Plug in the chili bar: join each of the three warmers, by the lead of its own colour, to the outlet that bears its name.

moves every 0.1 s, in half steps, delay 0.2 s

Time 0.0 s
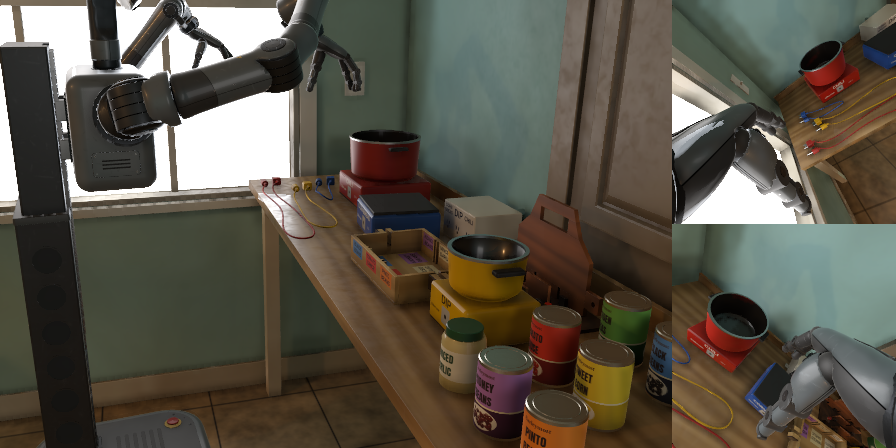C518 R504551694500600501593499536096t517487622i529606624m506607625r482607621e477531599 L412551774499600500406499465096t517513622i529394623m506393625r482393621e334570747

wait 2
Rr501490501
Rr504458495
Rr505437468
Rr504448448
Rr501476454
Rr500496476
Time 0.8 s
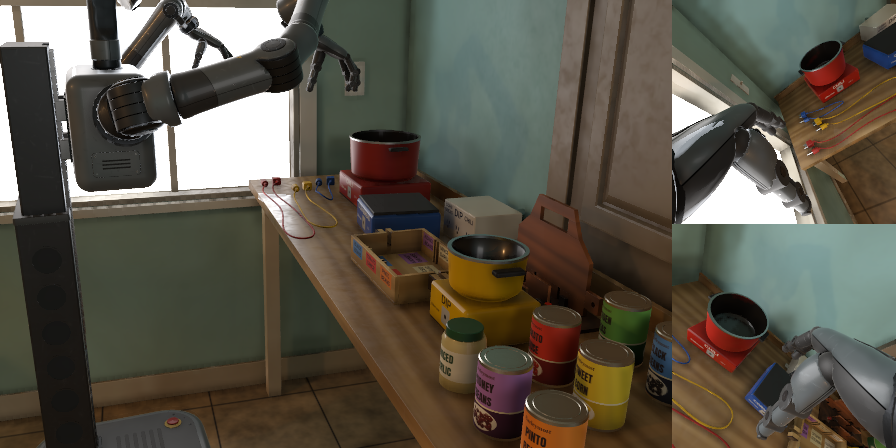C518 R504551694500600501593499536096t517487622i529606624m506607625r487544592e477531599 L412551774499600500406499465096t517513622i529394623m506393625r482393621e334570747

Rr500500492
hold
Lm500502500
Lm500519499r501511502
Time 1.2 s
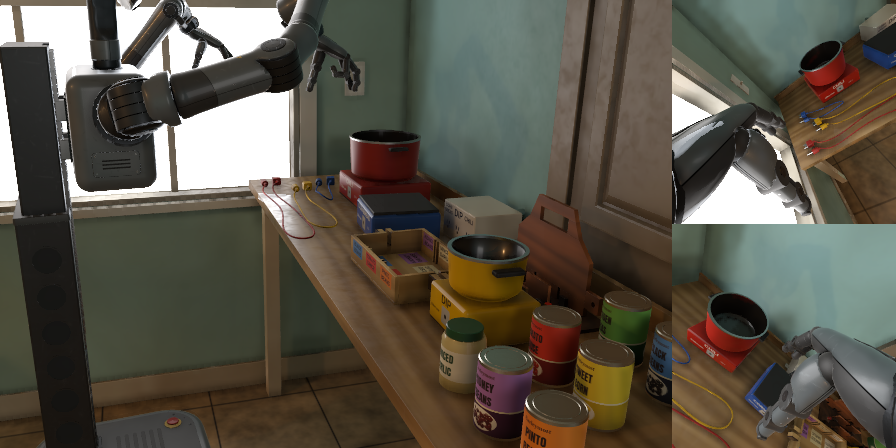C518 R504551694500600501593499536096t517487622i529606624m506607625r487540567e477531599 L412551774499600500406499465096t517513622i529394623m506393625r482393621e334570747

Lm500544486r504542495
Li500501500m500555464r505563468
Lm500542457r504552450
Lr501525456
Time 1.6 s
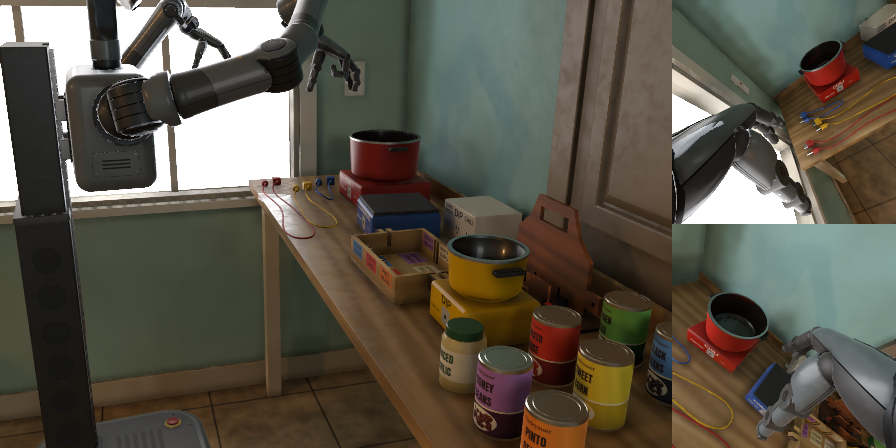C518 R504551694500600501593499536096t517487622i529606624m506607625r487540567e477531599 L412551774499600500406499465080t517513622i529394624m506437610r486436615e334570747

Lm500505486
Lm500502493r500501493
Rt500501500 Li500501501m500500495r500499495
R501506497500504500500t500506502i499494501m500494500 L504498494500502500500t500494502i499511502e496492500
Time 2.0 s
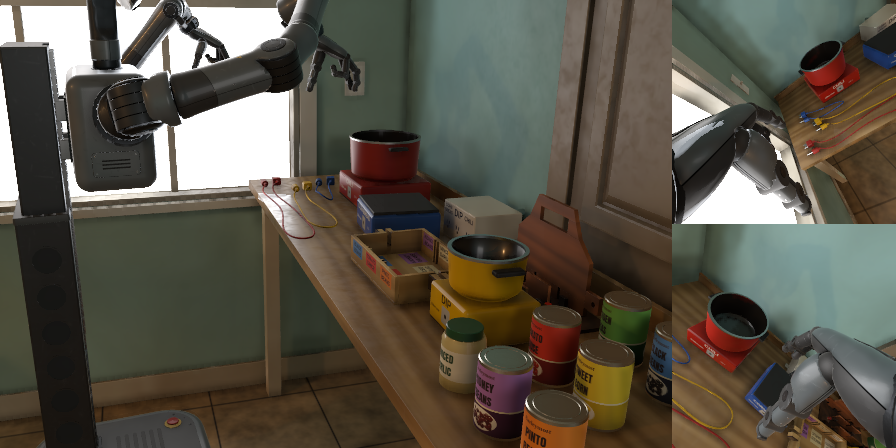C518 R504551694500600501593499536096t517487622i529606624m506607625r487540567e477531599 L412551774499600500406499465071t517513622i529395624m506456577r487461570e334570747

R504518494500508500500t500511502i499489501m500488500 L513496484500504500500t500489502i498517502e488480498
R511538489503516501500t500514502i499489501m500488500 L527494467497508499500t500488501i499514500r500500499e492474501
R519558483504526500500t500511500i499488500m500488500 L543492447496512500500t500488500i499509499
R525578477504534500500t500509499i499488500m500488500 L558488430495516498500t500490500i499509500
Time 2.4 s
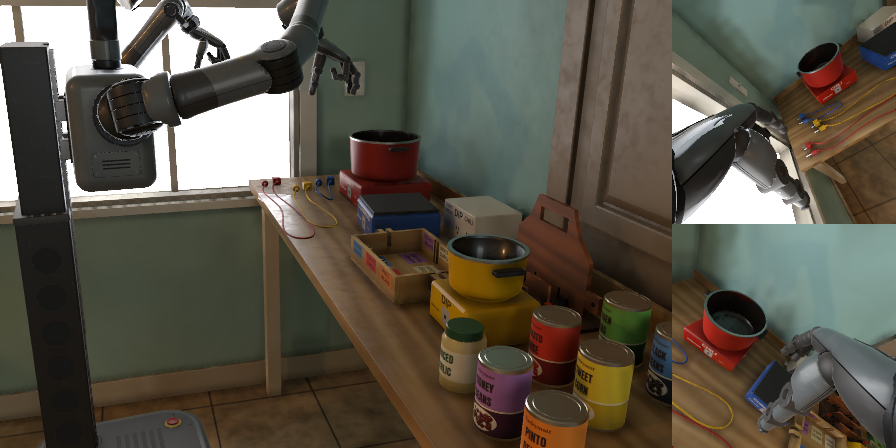C518 R505555693500600501596499529082t517498624i528595625m506597625r487540567e477533598 L415550771499600500405499468053t517503624i527410625m506456575r487460567e332567747

R529592475504540500500t500509499i499489500m500488500 L567486422495518498500t500488500i499512500
R528598473507542501500t500511500i499489500m500488500 L570486419495518498500t500488500i499512500
R526598474507544501500t500513500i499489500m500488500 L569486417495520498500t500490500i500505500
R527598471506544500500t500511500i500495500m500495500 L568486415493520499500t500491500i500505500
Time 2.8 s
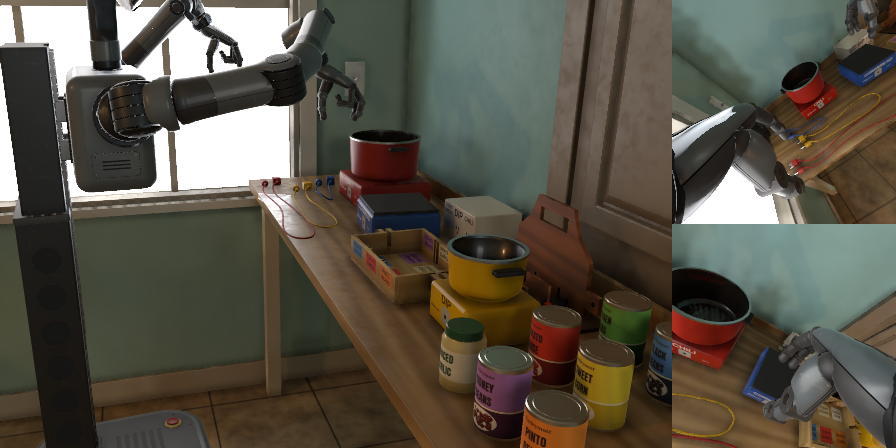C518 R511576687500600507600500497052t517511624i527580625m506580625r487540567e479540596 L430547752500600496402499482031t517488624i526424625m506456575r487460567e337559750

R526598474504544498500t500503500i500495500m500495500 L568484415493520499500t500497500i499507499m500500499r500500499
R525594477504540498500t500502500m500497500 L569484417492520497500t502478495i498526492m500500497r500500497
R523582477506536498500t500499500i500499500m500499500e502544504 L570486419492518497500t500499500i500500501m500501500r500500501
R518562482504528498500t501514497i499492498m500493498r500500498e499538507 L569486417493518499500t500493499i500502500r500500501
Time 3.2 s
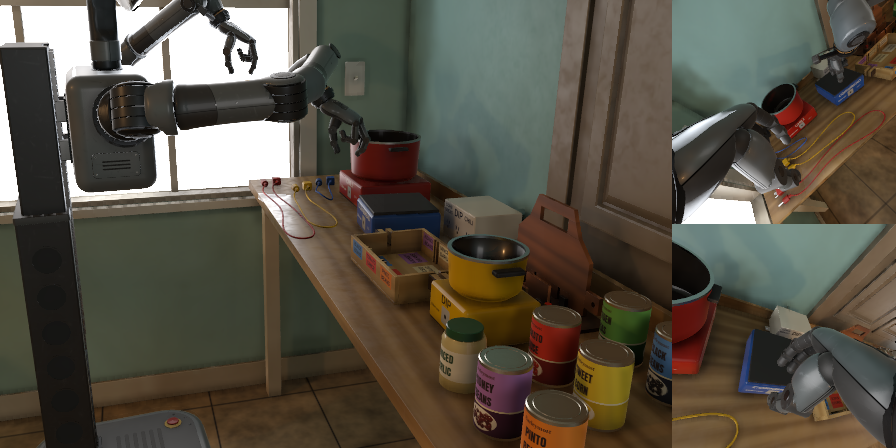C518 R516595682503600509595500470040t517518624i526574625m506574625r487540567e480549596 L443544736499600492400499495017t517479623i525435623m506456574r487460566e343543751

R512542486502518499500t500502500i500499500m500499500r500500499 L570484414495520498500t499508502i501486504m500500502
R506522493502510499500t500510499i500495499m500495499r500500499 L566484420495518498500
Rt499495501i500503501m500502501r500500501 L560486431495516498500i501494501e540412455
L547490448495512498500
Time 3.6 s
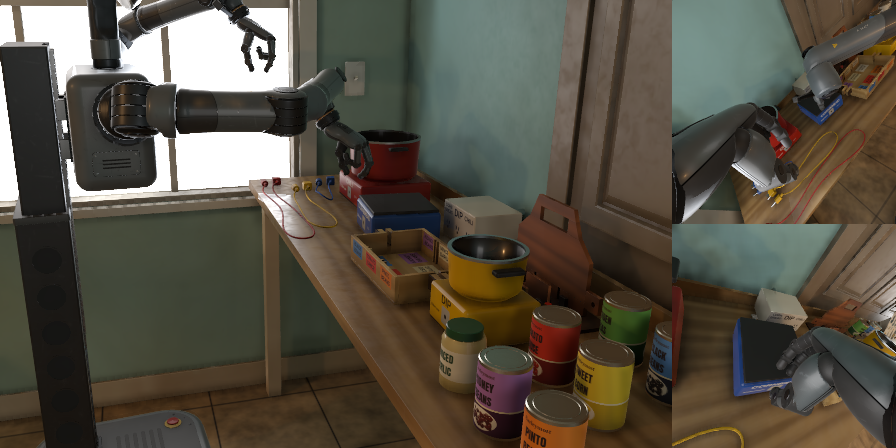C518 R519605679505599511590500455030t517524623i526570624m506571624r487540566e480555597 L457541718498599489400499509018t517478624i526430625m506456575r487460567e349518744

L531494465495510498500
L516494482
L506498493
hold
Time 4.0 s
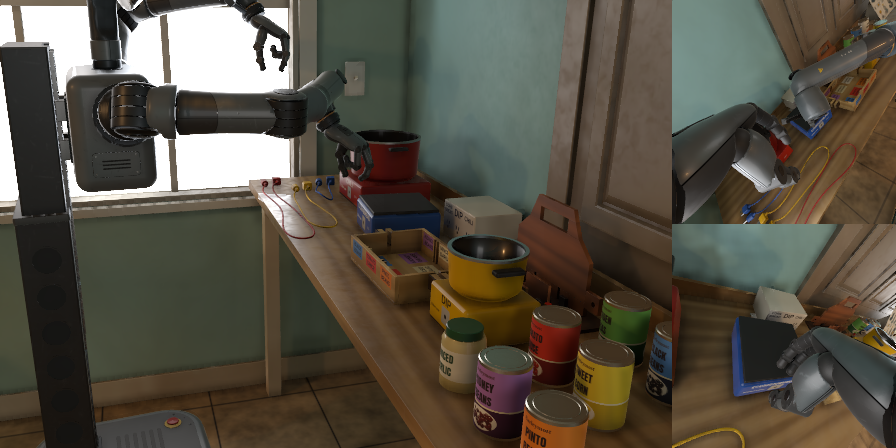C518 R519605679505599511589500455035t516521623i526572625m506572625r487540567e480555597 L465540710497599487401499516021t517480624i526428625m506456575r487460567e356509738

hold
hold
B500500503
B499500510
B498500521
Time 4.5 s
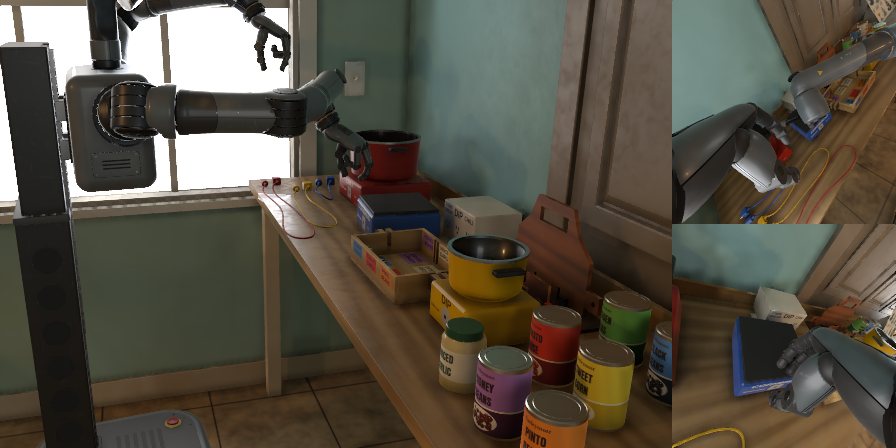C518 R519605680505599511590500455035t516521623i526572625m506572625r487540567e480555597 L465540710498599486401500516021t517480624i526428625m506456575r487460567e356509738

L496498502 B497500532
R497498503 B496500542
B495500550
B494500557
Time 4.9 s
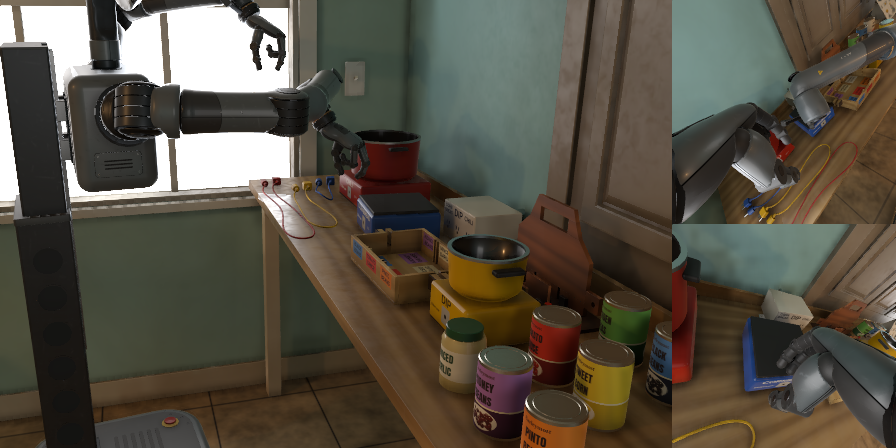C518 R514605689504599511592500462035t516521623i526572625m506572625r487540567e481555606 L458540715498599486400500509021t517480624i526428625m506456575r487460567e345509736

R498500501 L498500501 B494500563
B494500570
B493499575
B492499579
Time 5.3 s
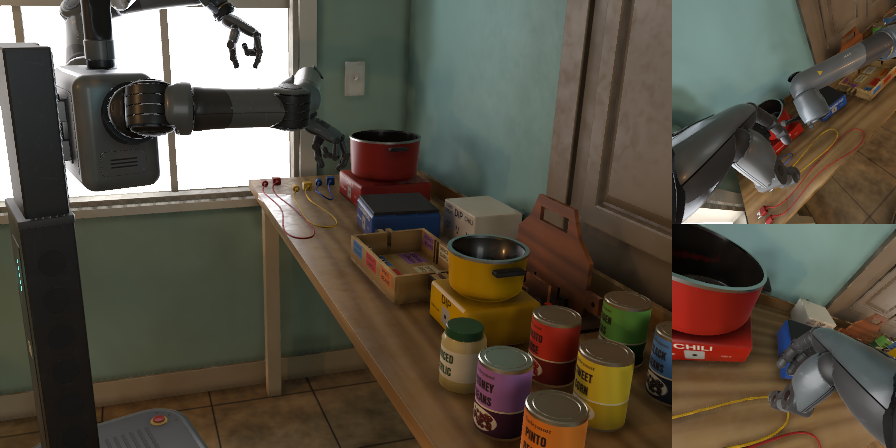C518 R496605716502599512598500481035t516521623i526572625m506572625r487540567e480555626 L435540731501599486401500489021t517480624i526428625m506456575r487460567e322510729

R497498499 B492499581
R497498499 L497498497 B492499582
B492499582
B492499580
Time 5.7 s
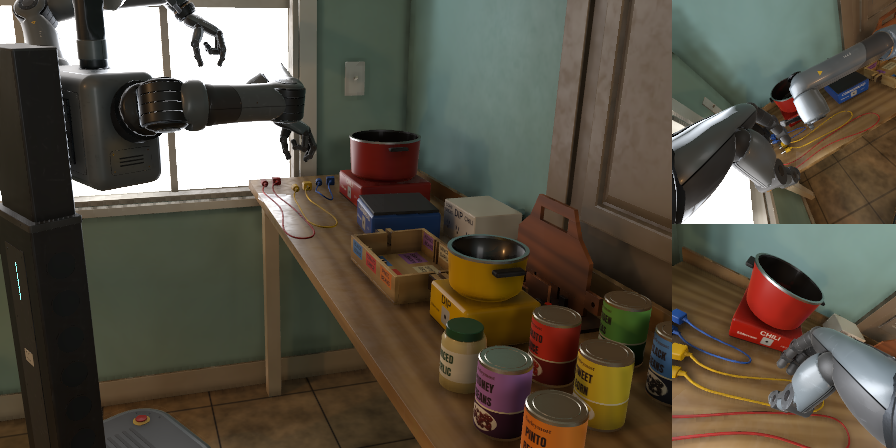C518 R471605739500599512600500502035t516521623i526572625m506572625r487540567e473555651 L409540741504599487405500469021t517480624i526428625m506456575r487460567e296510714

B493499577
B493499572
B494499566
B494499559
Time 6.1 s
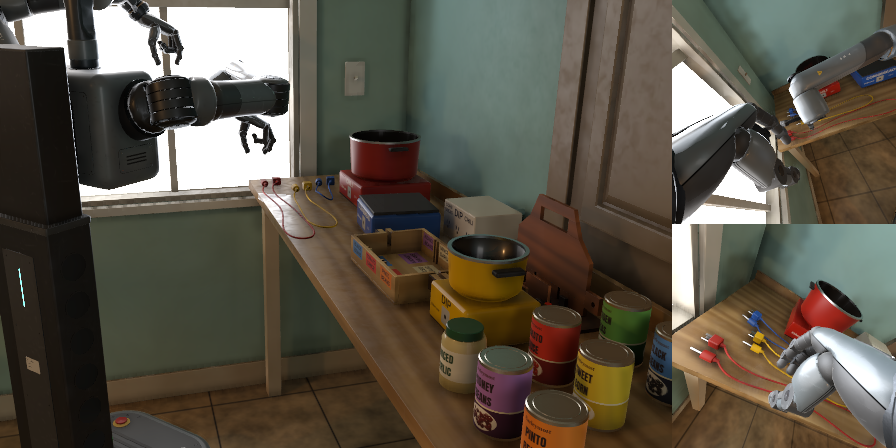C518 R434605761497599512596500528035t516521623i526572625m506572625r487540567e461555673 L374540746508599488416500445021t517480624i526428625m506456575r487460567e274510693

R504500498 B495500552
B496500544
L504500500 B497500535
R502500499 B497500526
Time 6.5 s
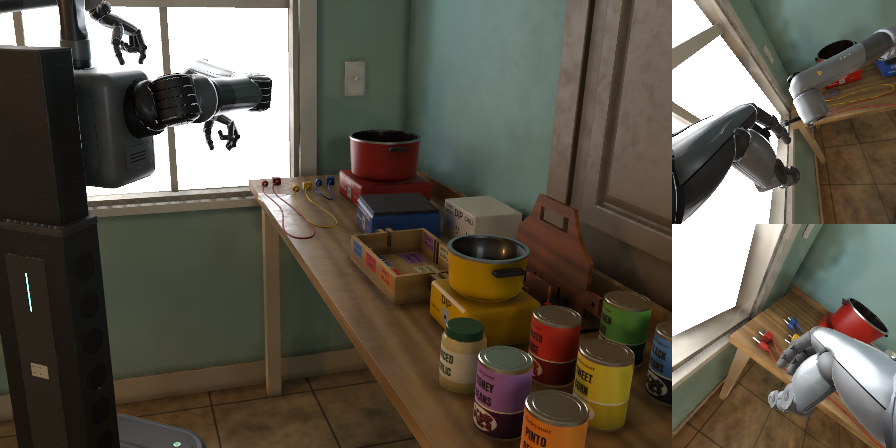C518 R412605768495599511591500541035t516521623i526572625m506572625r487540567e450555687 L354540744509599490425500433021t517480624i526428625m506456575r487460567e263510676

B498500515
R504500498 L504500498 B501500505
R504500500 B508500493
L503500503 B519499480
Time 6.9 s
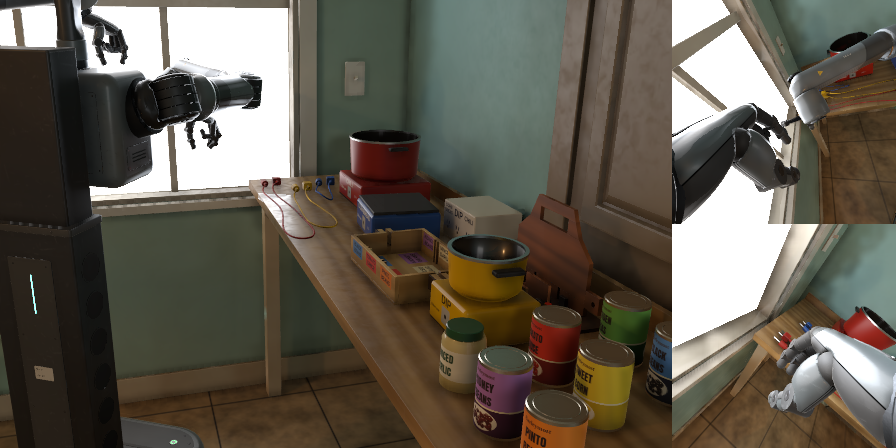C518 R401605770494599511588500547035t516521623i526572625m506572625r487540567e447555691 L346540743510599490430500428021t517480624i526428625m506456575r487460567e260509670

R504504505 L505502507 B532499466
R508506508 B543498456
L509504511 B552497448
B558497441
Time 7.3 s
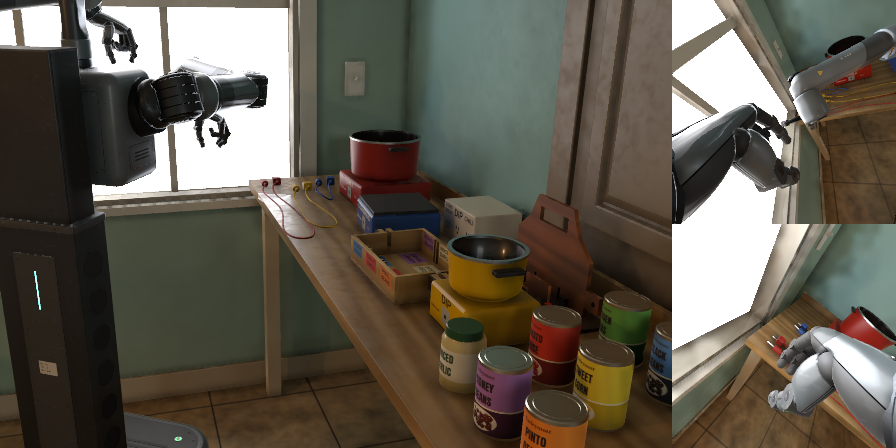C518 R415604775495599512591500541035t516521623i526572625m506572625r487540567e457555694 L357539752509599490425500434021t517480624i526428625m506456575r487460567e269509691

R504500498 B561496439
B561496438
B559496440
B555497447
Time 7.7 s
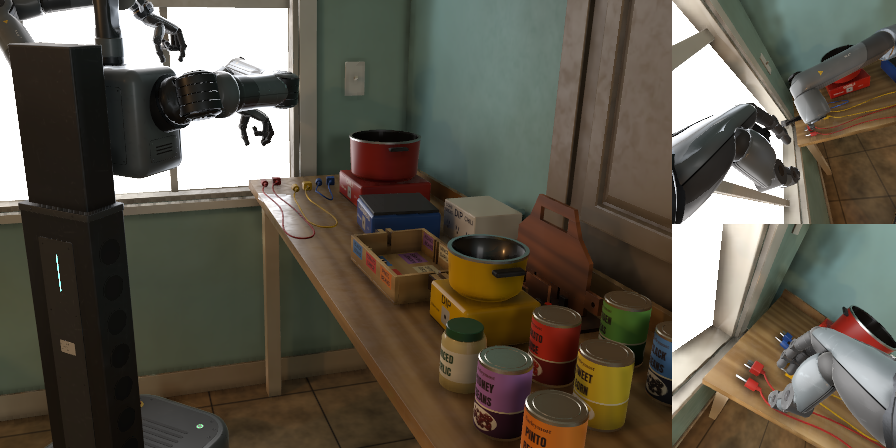C518 R453605787497599512597500524035t516521623i526572625m506572625r487540567e479555698 L392540775507599488414500448021t517480624i526428625m506456575r487460567e294509731

B548498454
B538498462
R494496496 B526499473
R494496496 L492496492 B513499487
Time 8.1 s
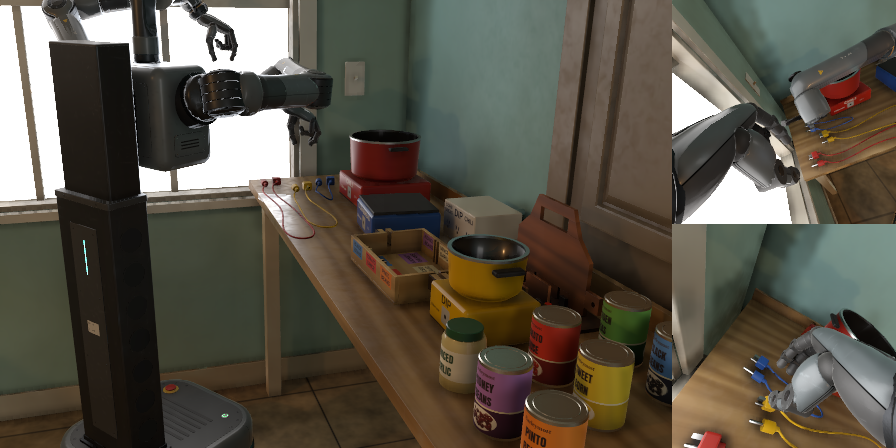C518 R487605792498599512600501508035t516521623i526572625m506572625r487540567e497555700 L425540790505599487407499463021t517480624i526428625m506456575r487460567e318509759

R490494498
R490494498
hold
hold
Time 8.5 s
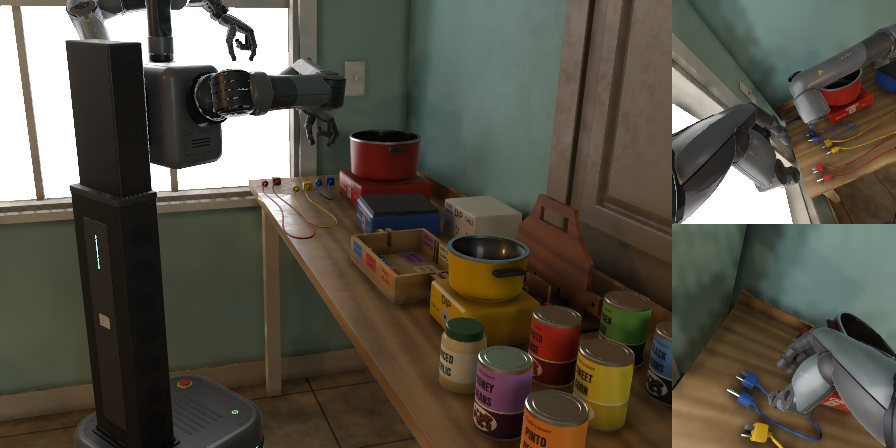C518 R493605792499599512600500505035t516521623i526572625m506572625r487540567e499555701 L431540792504599487406500466021t517480624i526428625m506456575r487460567e322509763

hold
hold
hold
hold
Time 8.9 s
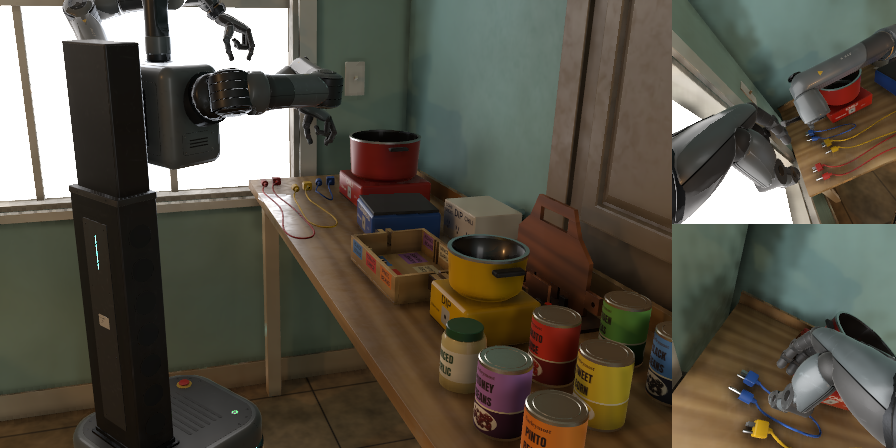C518 R494605792499599512600500505035t516521623i526572625m506572625r487540567e499555701 L432540792504599487406500466021t517480624i526428625m506456575r487460567e322509763

hold
R503500501 L502502499
R512494502 L500510496498502496500
R523484503 L498520486495504489500
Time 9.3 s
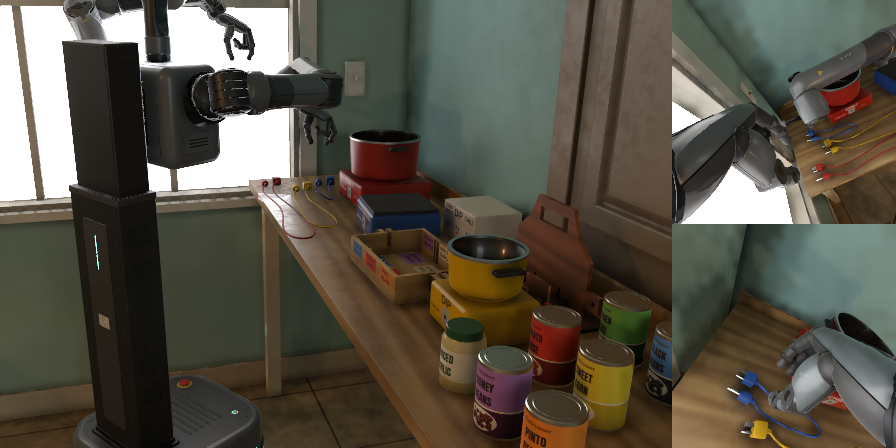C518 R493605792499599512600500504035t516521623i526572625m506572625r487540567e499555700 L431540791505599487406500466021t517480624i526428625m506456575r487460567e322509763

R542468506 L493538473491508480500
R560458509 L491554463488512472500
R576448511 L491570454485516465500
R583444513 L494580448483518459500
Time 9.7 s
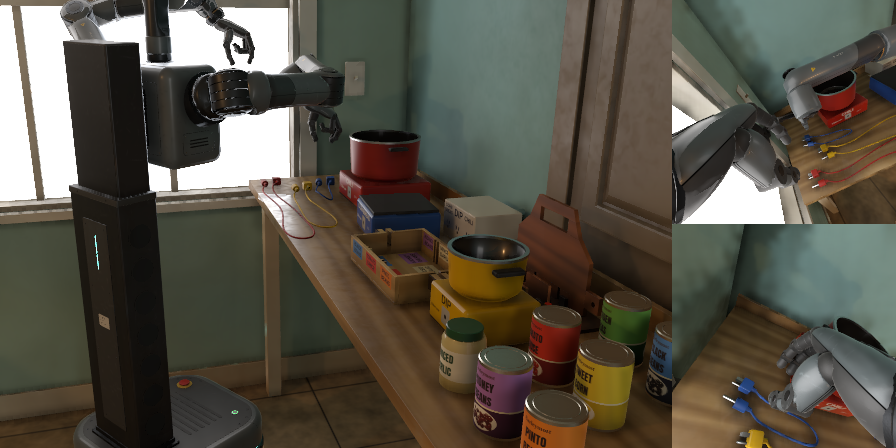C518 R500600792499599512600500505035t516521623i526572625m506572625r487540567e500552699 L431546787514597482405508470021t517480624i526428625m506456575r487460567e314520766

R579448512 L495582446482518458500
R570452512 L492582445483518459500e456618488
R551466507 L492582445483518459500e465608480
R532478504 L493584447483518459500e469588474
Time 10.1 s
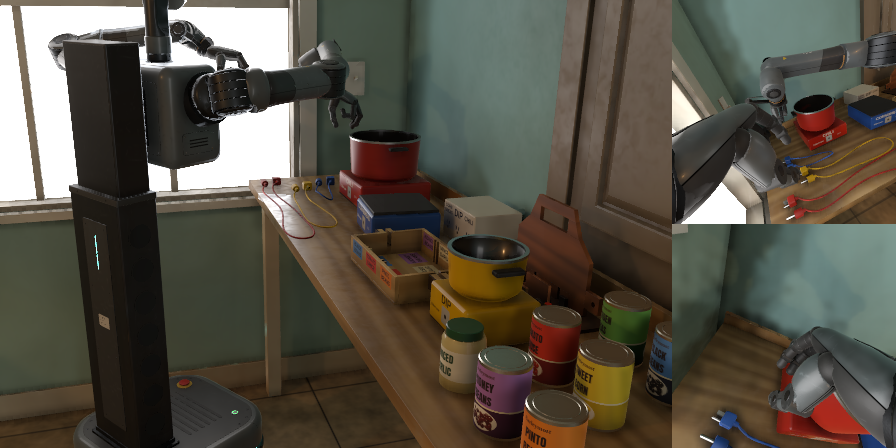C518 R517589795499599512600500505035t516521623i526572625m506572625r487540567e501546699 L431563776538586467408533480021t517480624i526428625m506456575r487460567e302546767

R516490502 L494584448483518459500e482594473
L494584450483516459500e493630464
L495584448483518459500e508660447
L495584448485518459500e523658432
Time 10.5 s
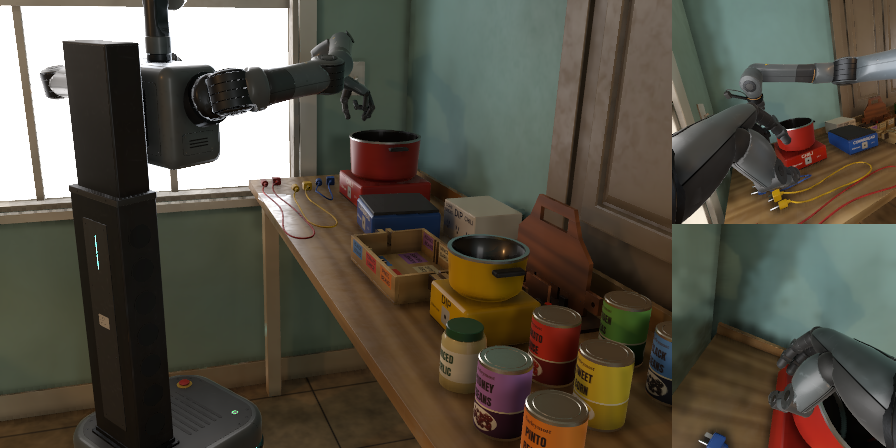C518 R523585796499599512600500505035t516521623i526572625m506572625r487540567e500545699 L430580763556566451419558486021t517480624i526428625m506456575r487460567e298570760

L497576451486518462500
L499566457489514468500
L500548470493510477500
L499530481495508487500
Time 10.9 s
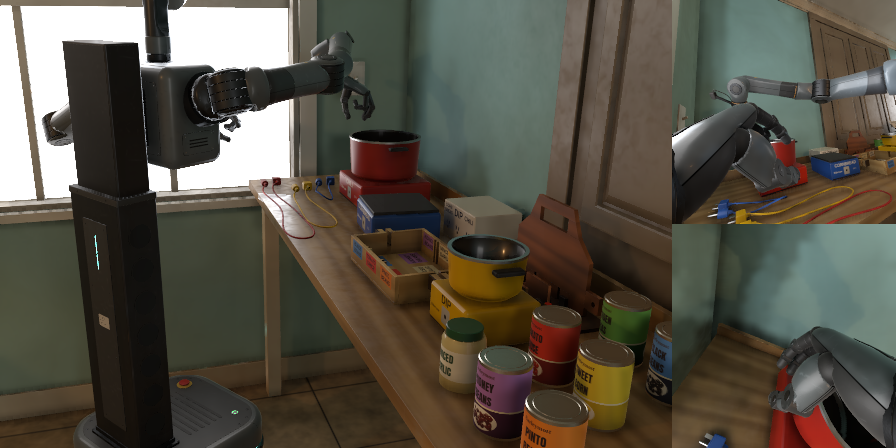C518 R523585796499599512600500505035t516521623i526572625m506572625r487540567e500545699 L429597752565541436438577486021t517480624i526428625m506456575r487460567e304599745

L499514492
hold
L500500500500500500500
L500500500
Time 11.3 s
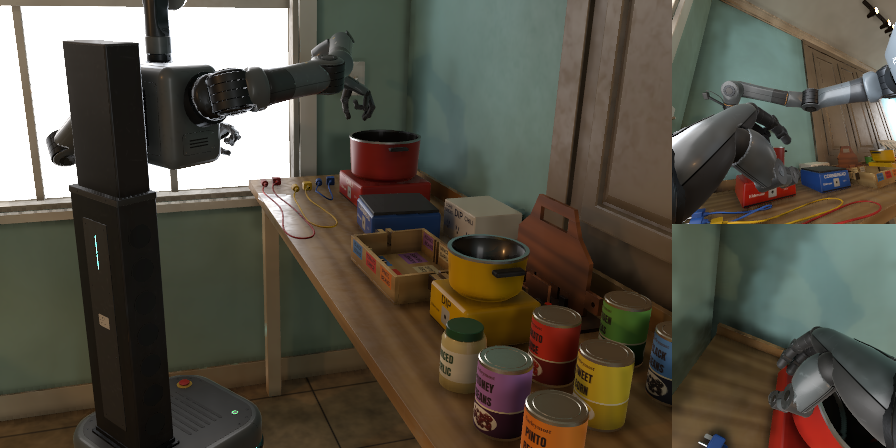C518 R523585796499599512600500505035t516521623i526572625m506572625r487540567e500545699 L429602748565533432444582486021t517480624i526428625m506456575r487460567e306604742

hold
hold
L501502502
L506506504499502503500
L515510509500504506500
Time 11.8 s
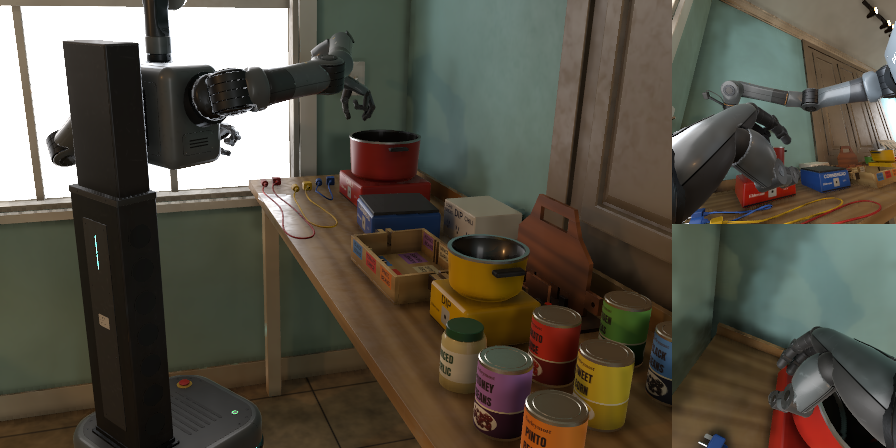C518 R523585796499599512600500505035t516521623i526572625m506572625r487540567e500545699 L429602748565533432444582486021t517480624i526428625m506456575r487460567e307604741

L523516514499506509500e522508526
R500500500 L532524519498506512500e534516529
L541528520500508515500e541518537
L549532523501510519500e549516545
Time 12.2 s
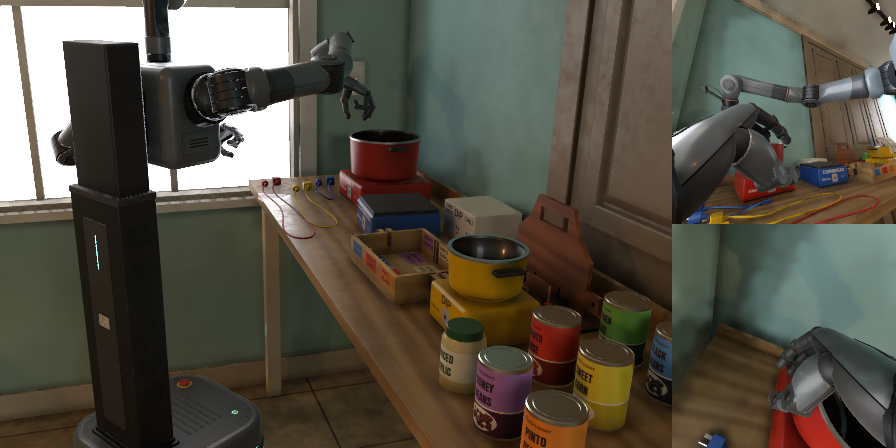C518 R523585796499599512600500505035t516521623i526572625m506572625r487540567e500545699 L433605750561535429440579488021t517480624i526428625m506456575r487460567e312606747

L557534526501510523500e558512550
L565536527503510527500e564508555
L572538526504508531500e573504560
L576538531508508534500e578496563
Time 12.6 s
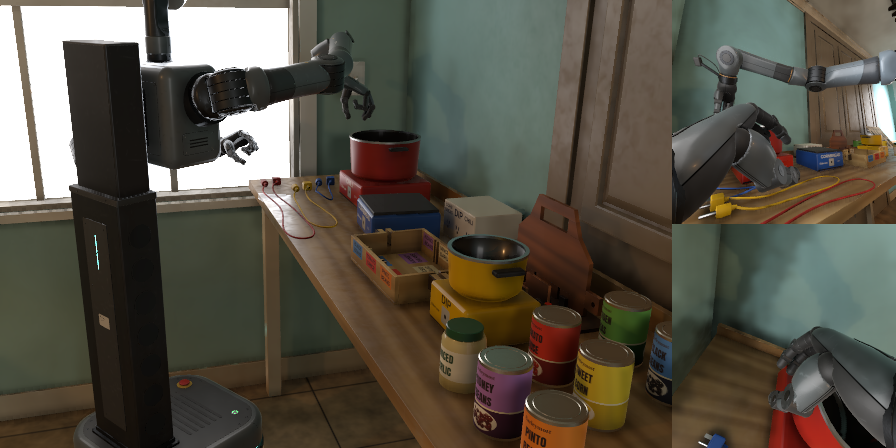C518 R523585796499599512600500505035t516521623i526572625m506572625r487540567e500545699 L443613755550544425428569493021t517480624i526428625m506456575r487460567e325609757

L581534533510506535500e585488562
L582532535514502538500e586478561
L583528537517500541500e587470559
L583522543521496539500e590460555
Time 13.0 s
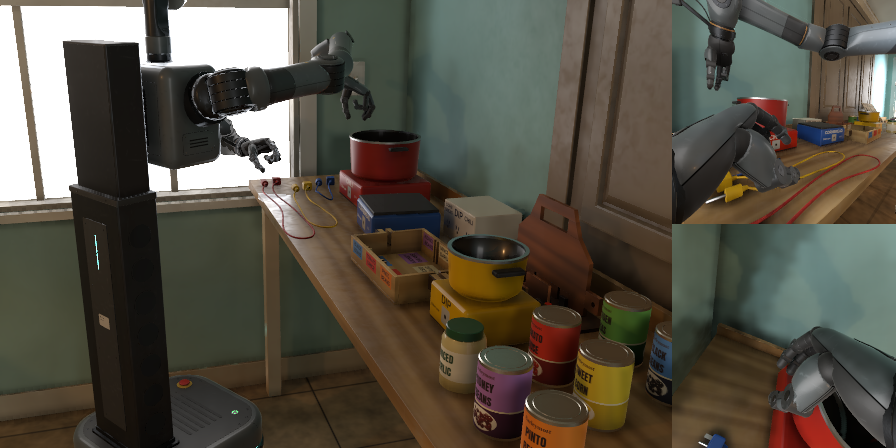C518 R523585796500599512600500505035t516521623i526572625m506572625r487540567e500545699 L460621762532559426413549501021t517480624i526428625m506456575r487460567e343607770

L580514547524492537500e588454550
L575506551526488537500
L569496556529484533500
L564486560531482528500
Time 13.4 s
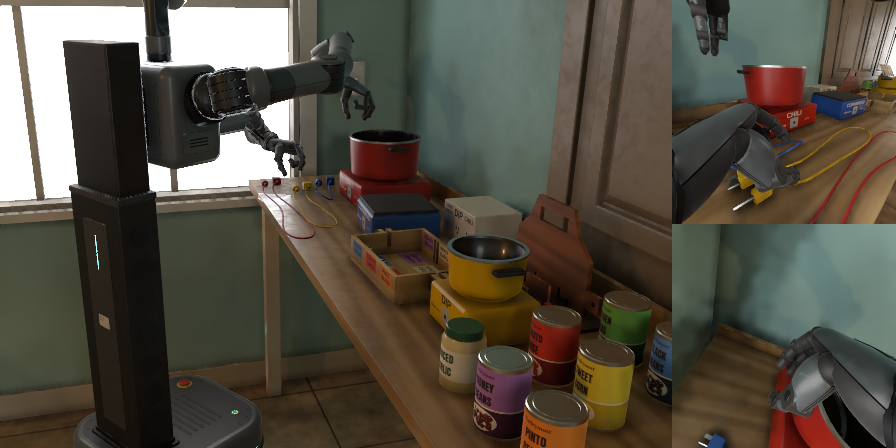C518 R523585796499599512600500505035t516521623i526572625m506572625r487540567e500545699 L477626771514576437402521504021t517480624i526428625m506456575r487460567e363598781

L558478560532482524500e565438525
L552474556530480520500e558440519
L544470553528480514500e549448514
L536468545524482511500e539454510
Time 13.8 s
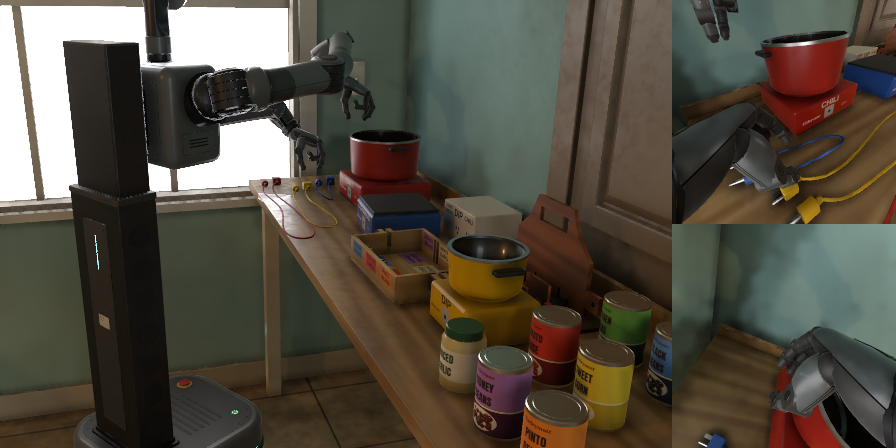C518 R523585796499599512600500505035t516521623i526572625m506572625r487540567e500545699 L490623785504590456400501493021t517480624i526428625m506456575r487460567e378585786

L530470540521486509500e530462505
L521474530517490504500e523472503
L512482519512492502500e514482503
L504492509
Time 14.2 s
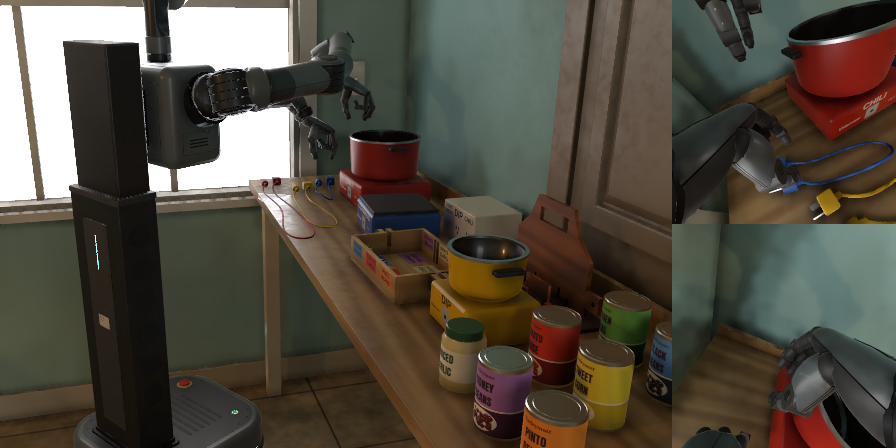C518 R523585796499599512600500505035t516521623i526572625m506572625r487540567e500545699 L497617795501596472402495481021t517480624i526428625m506456575r487460567e385577787

L502496504
L500500500500500500500
hold
hold
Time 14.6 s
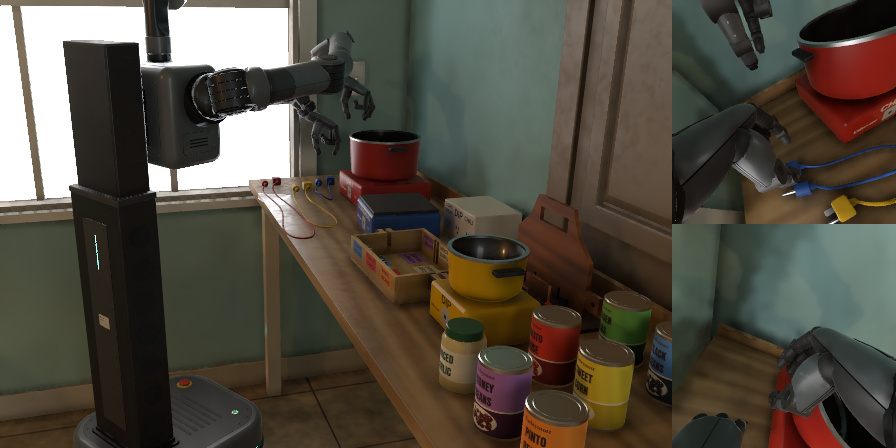C518 R523585796499599512600500505035t516521623i526572625m506572625r487540567e500545699 L499615797501597476403495478021t517480624i526428625m506456575r487460567e386575787

hold
L503510507
L510524518
L516538528
L519546535
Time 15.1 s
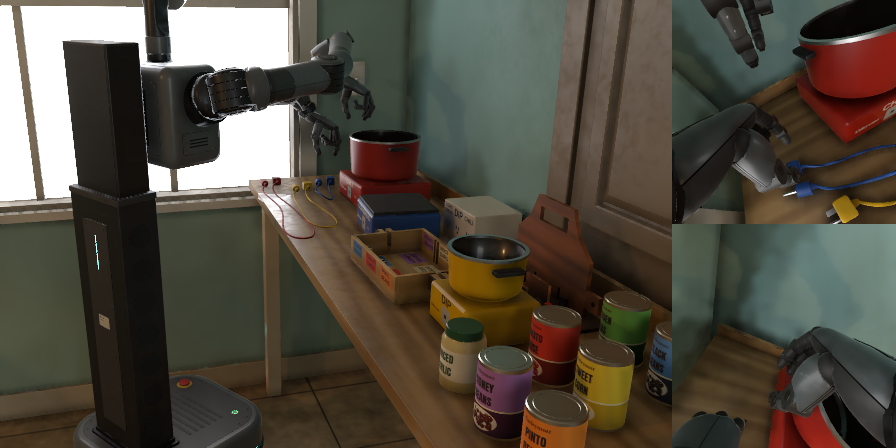C518 R523585796499599512600500505035t516521623i526572625m506572625r487540567e500545699 L500619799501597475403495478021t517480624i526428625m506456575r487460567e388576787

L518542532
L513528521
L505514511
hold
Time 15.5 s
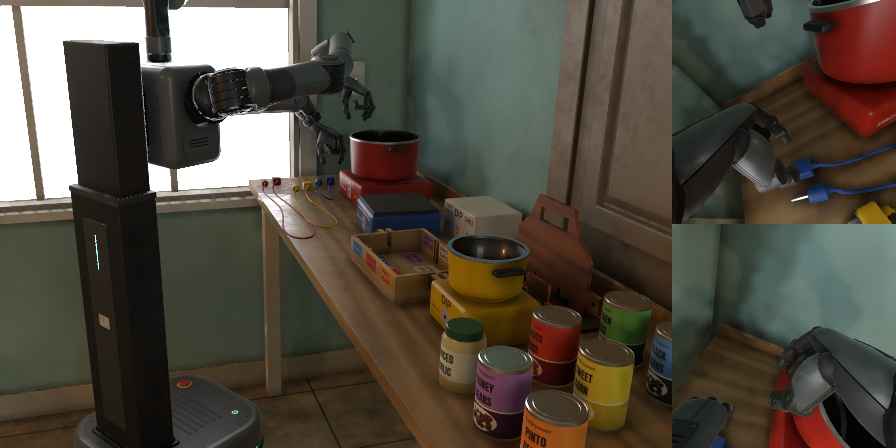C518 R523585796499599512600500505035t516521623i526572625m506572625r487540567e500545699 L503626805501597475402495478021t517480624i526428625m506456575r487460567e394577783

hold
hold
L499510498
L497522497500498500500
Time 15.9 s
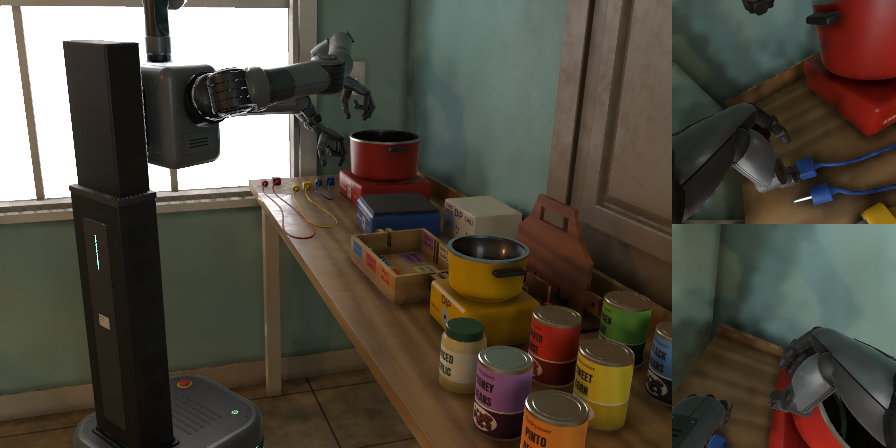C518 R523585796499599512600500505035t516521623i526572625m506572625r487540567e500545699 L503627805501597476403495478021t517480624i526428625m506456575r487460567e394577783

L493534494502496499500
L493542494
L495542493500498500500
L498536494
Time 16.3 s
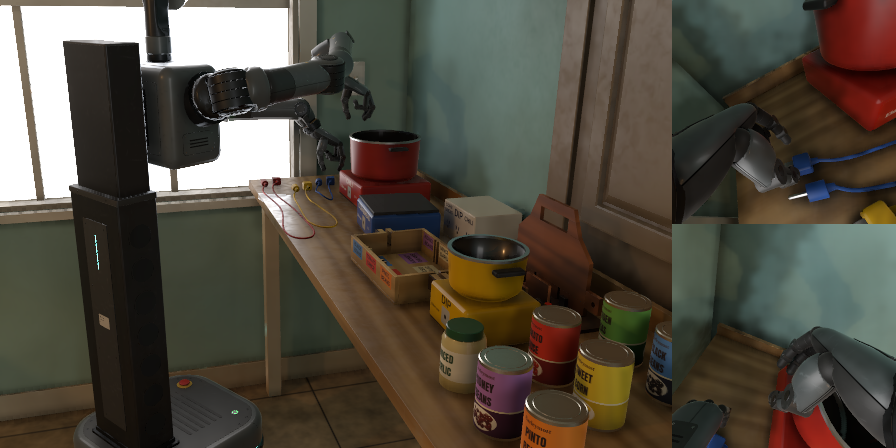C518 R523585796499599512600500505035t516521623i526572625m506572625r487540567e500545699 L502635804501597476403496476021t517480624i526428625m506456575r487460567e393580782

L498526496
L499516498
hold
hold
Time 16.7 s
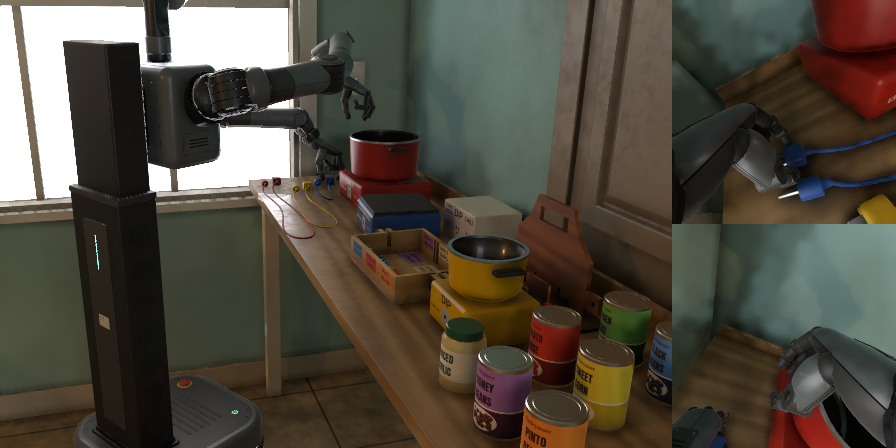C518 R523585796499599512600500505035t516521623i526572625m506572625r487540567e500545699 L502640804501597476403496476021t517480624i526428625m506456575r487460567e393583781

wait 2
Lt500496500i500504500
Lt500493500i500506500
Li500506500
Lt500494500i500506500
